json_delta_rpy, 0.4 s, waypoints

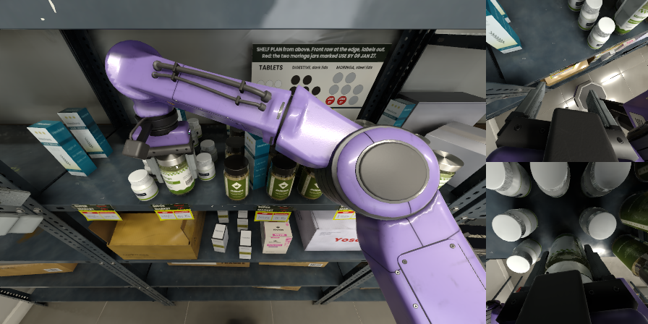R 415 156 1282, 0 0 -100, 18 -98 0, 65. L 302 396 1300, 44 -30 -85, -57 -82 0, 82. Base. Head 0 40. Camera 135 0 1552, 77 0 -64, 0 -100 0

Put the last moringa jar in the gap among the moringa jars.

{"right": {"position": {"x": -15.7, "y": -18.1, "z": 7.5}, "rotation": {"roll": 4.6, "pitch": -12.0, "yaw": 0.6}, "grip": 0.63}, "left": {"position": {"x": 0.3, "y": -0.3, "z": -0.4}}, "base": {"forward": 0.1, "left": 0.0, "turn_left": 0.0}}
